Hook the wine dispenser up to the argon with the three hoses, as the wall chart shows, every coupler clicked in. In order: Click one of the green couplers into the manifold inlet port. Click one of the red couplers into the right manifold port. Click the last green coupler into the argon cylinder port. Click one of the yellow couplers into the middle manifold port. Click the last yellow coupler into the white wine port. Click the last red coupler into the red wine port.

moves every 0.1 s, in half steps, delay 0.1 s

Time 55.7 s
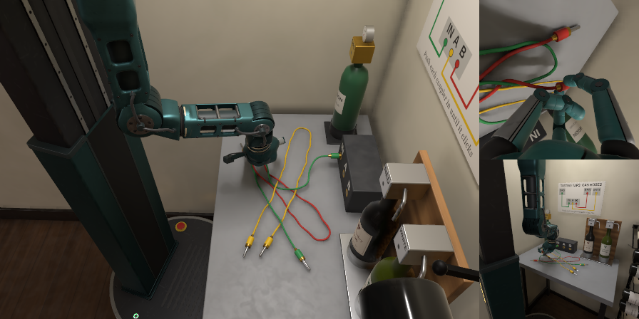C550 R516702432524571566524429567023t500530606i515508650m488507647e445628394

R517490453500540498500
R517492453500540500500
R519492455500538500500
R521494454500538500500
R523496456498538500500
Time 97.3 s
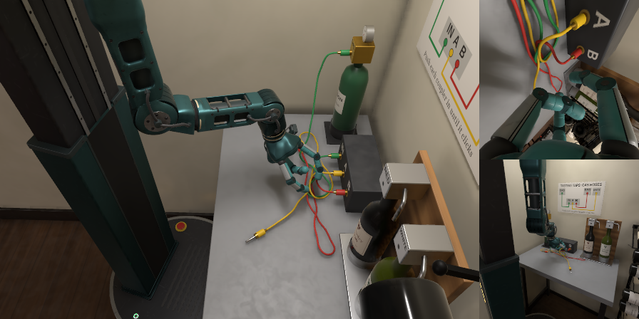C550 R538699398552567447531427439040t500530607i524514652m476514652e454628396

R463498464498562506500
R461498465498562506500
R461498465501562508500
R461498463503564508500
R463498460502562506500
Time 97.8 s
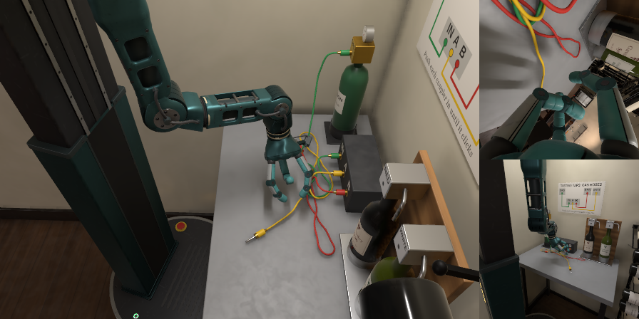C550 R526698388511569429498428430040t500530607i524514652m476514652e459628398

R463500460500562506500
R461502463503562508500
R465504464504560506500
R467512464504556506500
R476520474502550504500
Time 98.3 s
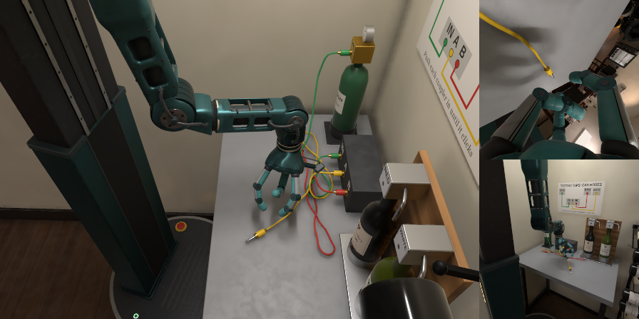C550 R515699378468571437464429439040t500530607i524514652m476514652e465627397

R487524485502540504500
R495522492502526502500
R500514496502516500500
R500506500
R500502500500502500500
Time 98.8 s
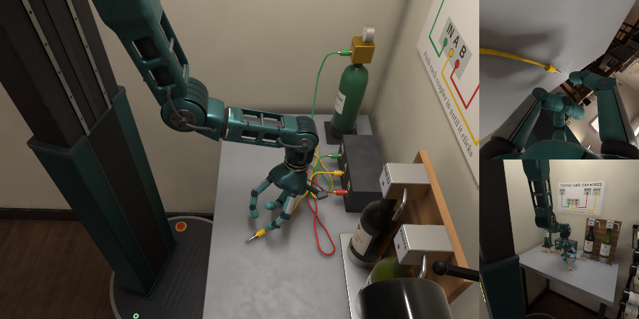C550 R512704375450571450450429450040t500530607i524514652m476514652e470626395

hold
R500500500
hold
R494500502
R488500505
R481502509
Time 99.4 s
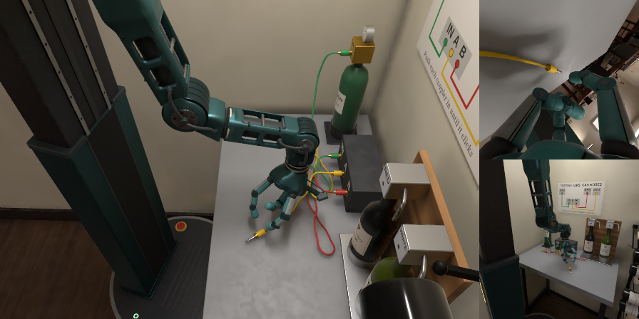C550 R511704376450571450450429450040t500530607i524514652m476514652e469627396

R477502512
R478504508
R486508503
R502514494
R511518487
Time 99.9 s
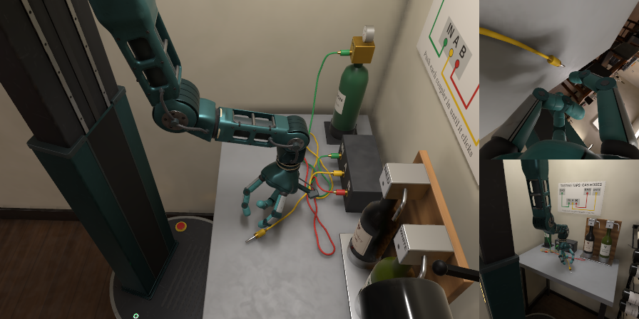C550 R506706378450571450450429450040t500530607i524514652m476514652e466627396

R517520485
R517522485
R511526489
R508528493
R504528498
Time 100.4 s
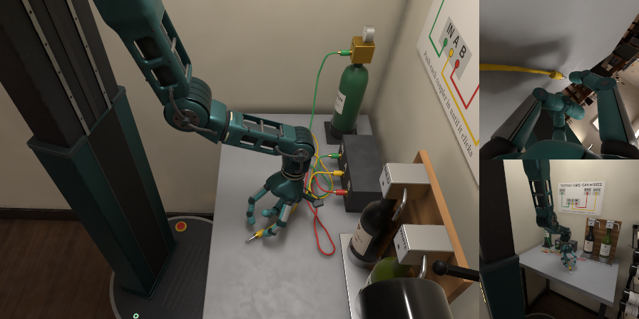C550 R510712374450571450450429450040t500530607i524514652m476514652e474625395

R502524500
R500518500
R500512500
hold
hold
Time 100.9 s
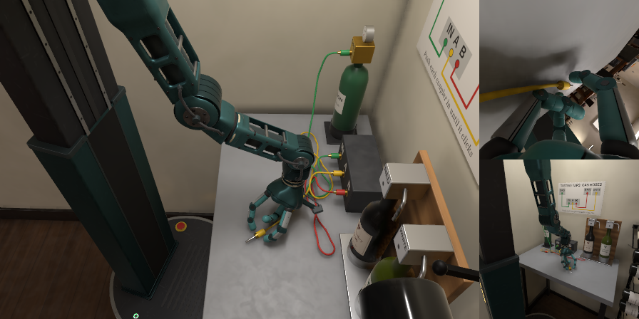C550 R510717374450571450450429450040t500530607i524514652m476514652e477624395

hold
hold
Ri492495501m508495501
Ri488493497m513492496
Ri485491493m515491493
Ri485491492m515491492
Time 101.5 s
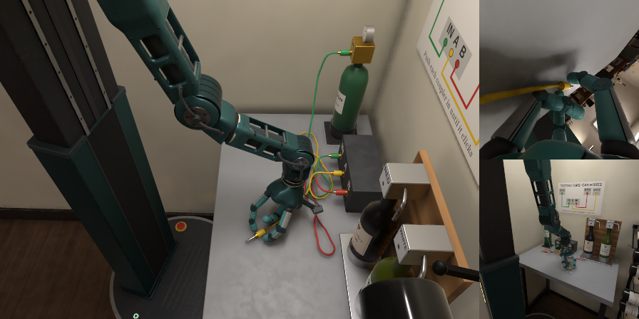C550 R510717374450571450450429450028t500530607i516509651m484509651e477624395

Ri485492491m515492491
Ri485492491m515492491
hold
hold
hold
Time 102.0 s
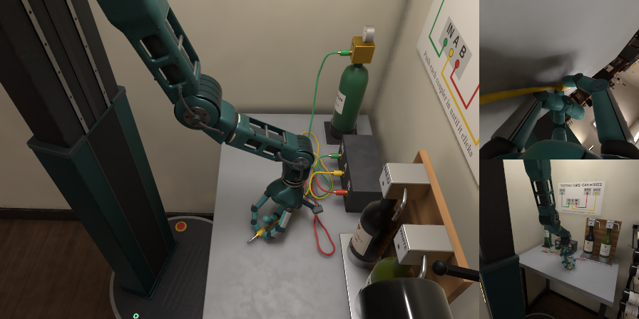C550 R510717374450571450450429450024t500529607i513508649m486508650e477624395

Rt500500498
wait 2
R500494500
R500484500
R498470498500494500500
R498458496502486502500
R495452488502476504500
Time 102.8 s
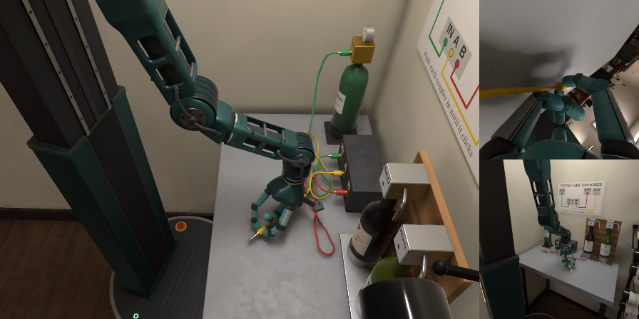C550 R510712374452571449452430448024t500529605i513508649m486508650e471626395

R494454478502468506500
R494462466503464508500
R493470458503464508500
R491474453503464508500
R491476451502464506500
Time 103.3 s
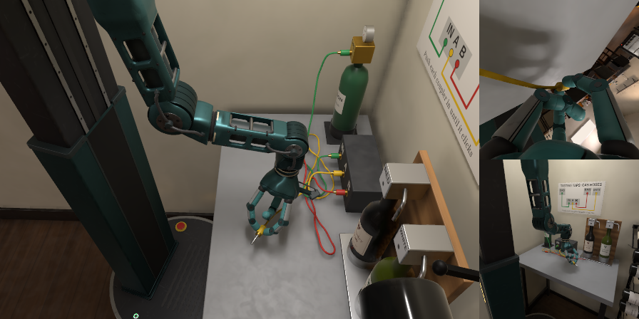C550 R509702366466571439473430434023t500529605i513507649m486508650e461628394

R493478450500464506500
R493478450501464508500
R493476450501464508500
R493476450499464508500
R493476450499464508500
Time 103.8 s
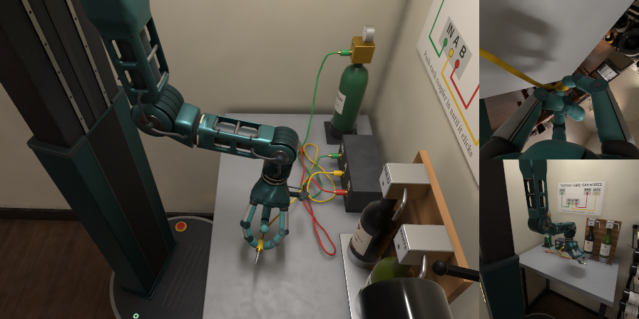C550 R507696352483571431500430428023t500530605i513507649m486508649e454628395

R495474452498464506500
R499468458498464506500
R501462462499464508500
R508456469497464508500
R514454477496464506500
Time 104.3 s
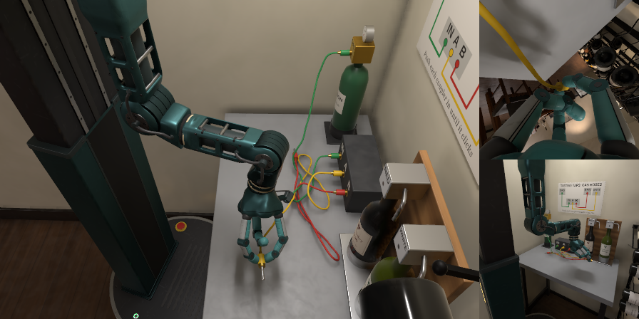C550 R507687341502570429528431433023t500529605i513507649m486508649e450628396

R517452481496464506500
R515450481496464506500
R515450481496464506500
R515450481494464506500
R517450481494464506500
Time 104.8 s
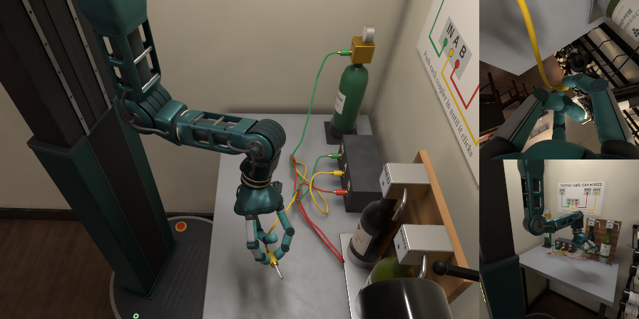C550 R512674336523569431552432449023t500530605i513508649m486508649e449628396

R517452481494464506500
R517452481494464504500
R517452483494464504500
R521452484494464504500
R527456486494464504500
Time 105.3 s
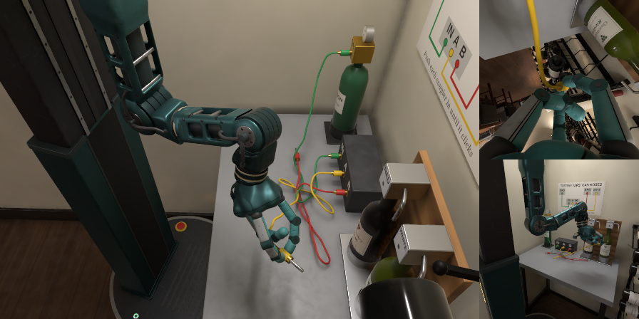C550 R516661331541567439568433472023t500529605i513507649m486508649e451628395

R537464489494464504500
R544470493492464505500
R548476497492464503500
R550480498492464503500
R550482498494464500500
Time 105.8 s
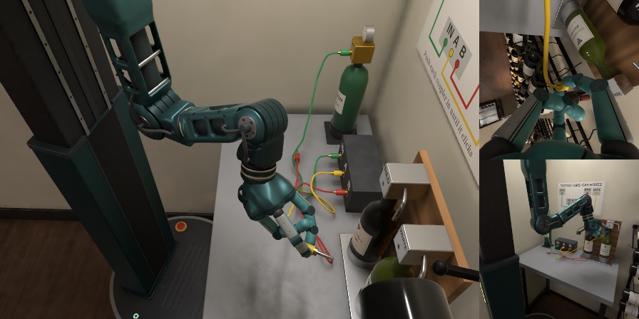C550 R528653329558566451575434501023t500530605i513507649m486508649e458628391

R548484499494466500500
R542490499494470500500
R536494497496476500500
R524496498496484500500
R514496499498490500500
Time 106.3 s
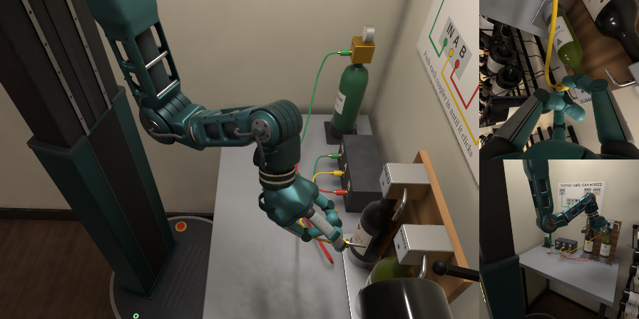C550 R539649329568564465573436524023t500529605i513507649m486508649e463627387

hold
hold
hold
hold
hold
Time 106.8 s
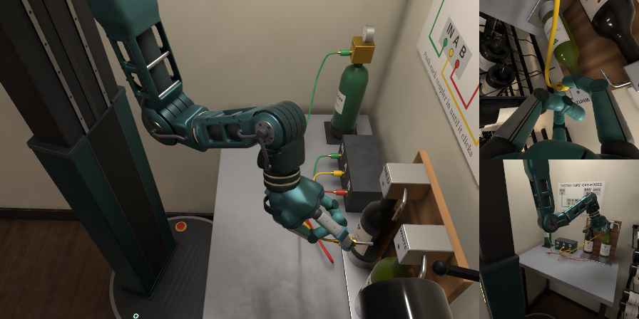C550 R540649329569564467572436526023t500529605i513507649m486508649e463627387

hold
hold
R504494496500498502500
R509488491500496502500
R517478481500492504500
R522474476500490506500
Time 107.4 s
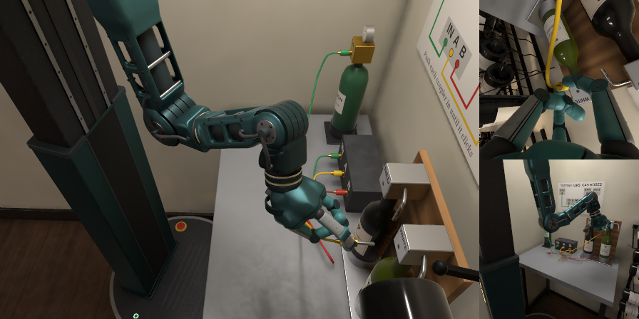C550 R542648328569565468572436528023t500530605i513508649m486508649e466626385

R527478480500492506500
R529488490
R530494496
R528498500
R526500500
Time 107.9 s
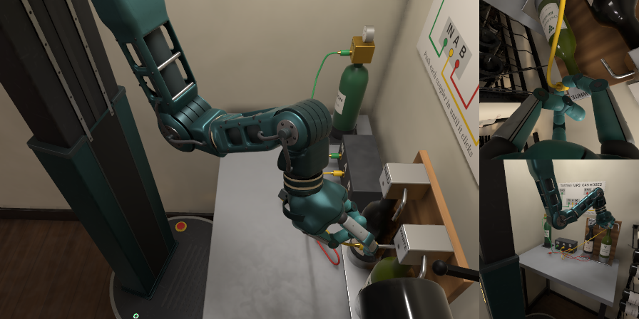C550 R549644324569567472573439531023t500529605i513508649m486508649e474624380

R526500498
R528498498
R532498500
R534500500
R538500499
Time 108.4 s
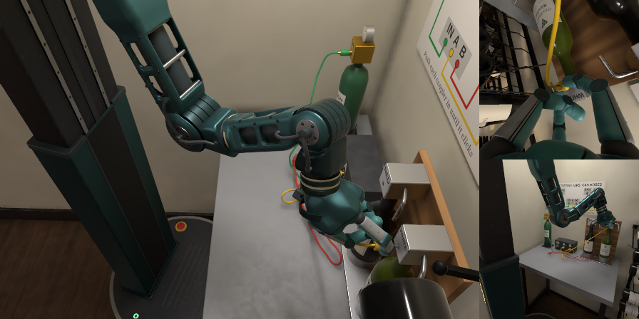C550 R554644324568567471573439530023t500530605i513507648m487508649e479622378

R538502499
R534502500t500500501
Rt500500502
hold
R518500501
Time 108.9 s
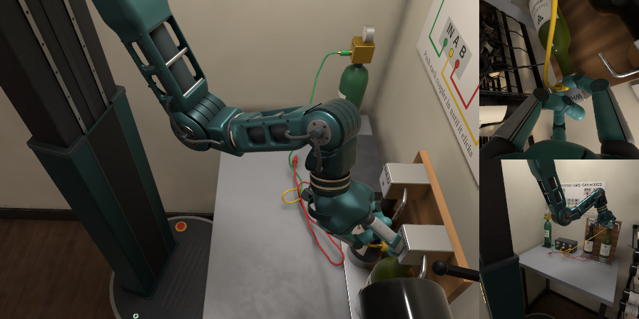C550 R557644324568567471573439530023t500529606i513508648m487507649e481621377

R508500503
R502500502
R496500502500498500500
hold
hold
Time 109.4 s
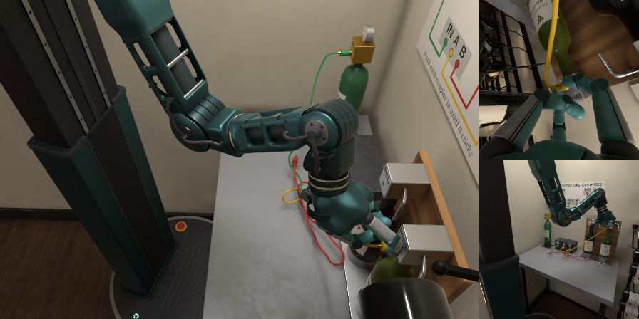C550 R556644324568567471573439531023t500530607i513508648m487508649e479622378

Rt500500499i502501498m497502499
Ri507504498m493504498
hold
Rt500500501i507504498m493504498
Rt500500501i509505503m492505503
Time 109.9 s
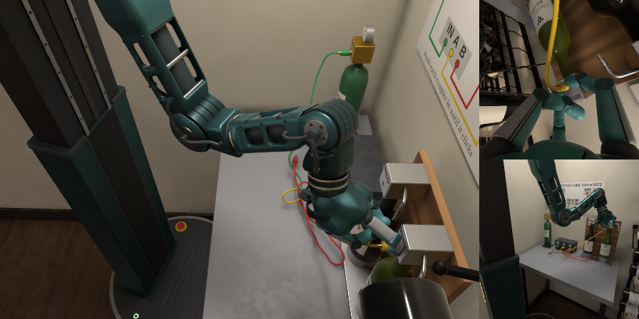C550 R556644324568567472573439531032t500530606i519511646m481511647e479622378

Ri505503504m495503504
Ri500500503m500500503
Ri499499503m501499503
Ri499500503
hold
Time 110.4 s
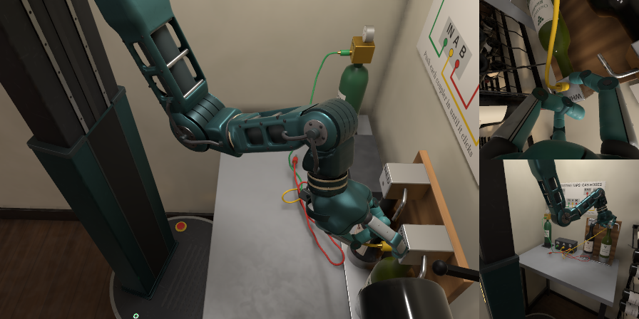C550 R556644324568567472573439531040t500530607i524514651m476514652e479622378

hold
hold
R492492503
R482484507500498500500
R465472516500492500500
R452464527498484498500
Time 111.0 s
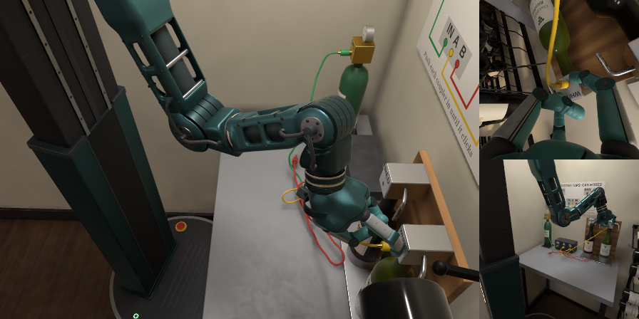C550 R554641325569567472572439532040t500530607i524514653m476514652e477623379

R437476547498476498500
R430500563498470500500
R429516569498468498500
R431524571498466498500
R435530575498466498500
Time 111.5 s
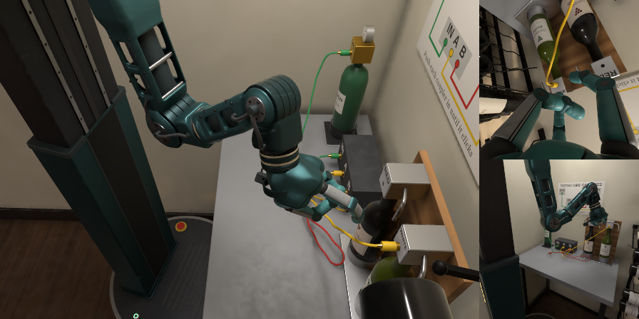C550 R537640340574566489562439550040t500530607i524514653m476514652e459628390

R443534574500468498500
R461548575500468498500
R479560576498468498500
R491568577498468498500
R497568576500468498500
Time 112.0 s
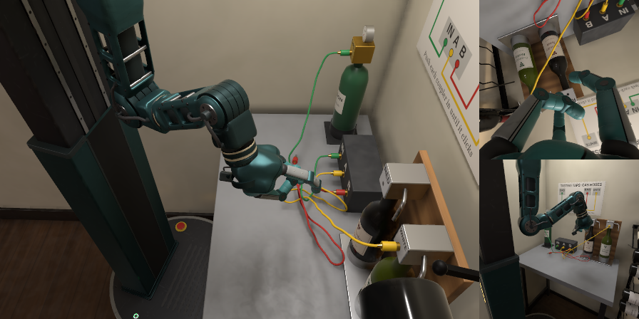C550 R527652361575565510543439567040t500530607i524514653m476514652e439627404

R499570574502468504500
R499568574503468510500
R499568574503468512500
R499568574503466510500
R499570574502466506500
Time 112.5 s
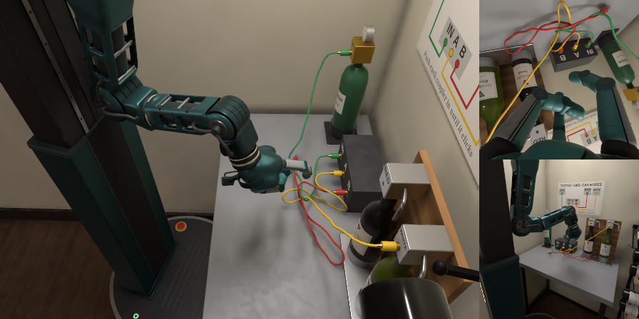C550 R526670382565569533526440576040t500530607i524514653m476514652e433626403

R499568574500468502500
R499568572500468498500
R501568568502470494500
R502562554503474488500
R503554538503480482500
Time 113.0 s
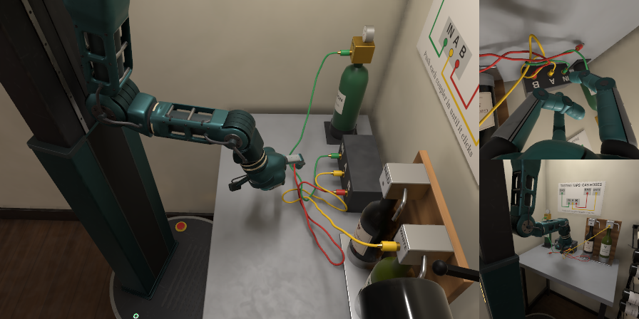C550 R526689402554568551502439579040t500530607i524514653m476514652e432626399

R504538522503486484500
R501524512501492488500
R502510504
R500504500
hold
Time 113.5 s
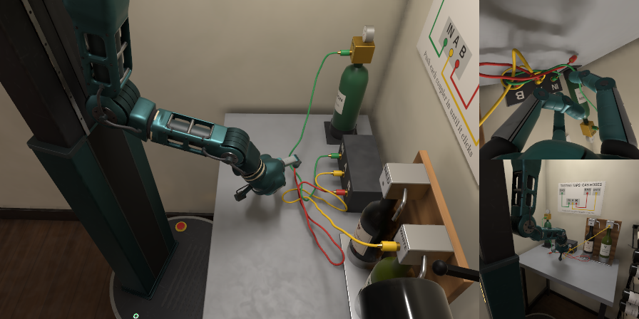C550 R527696406555561556488439578040t500530607i524514653m476514652e432626399

hold
R504504500500498498500
R508510501
R512520503500496496500
R516528505498494494500
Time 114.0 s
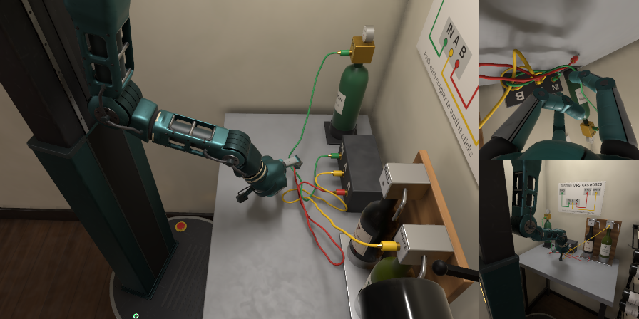C550 R529698406555560557486439578040t500530607i524514653m476514652e434627399

R518530501
R518528499
R514522497
R508514497
R504506498
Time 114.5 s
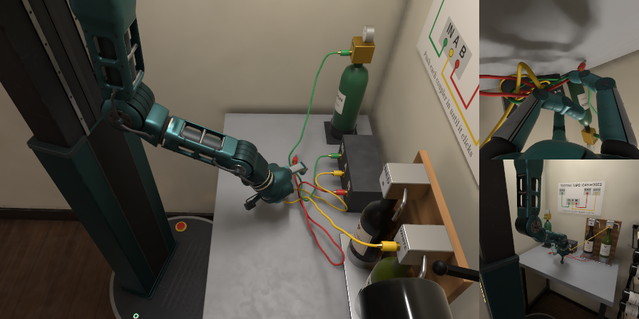C550 R533705406555560558483440578040t500530607i524514653m476514652e441628397

hold
hold
Ri492495500m508495500
Ri487493496m513493496
Ri484491493m515491493
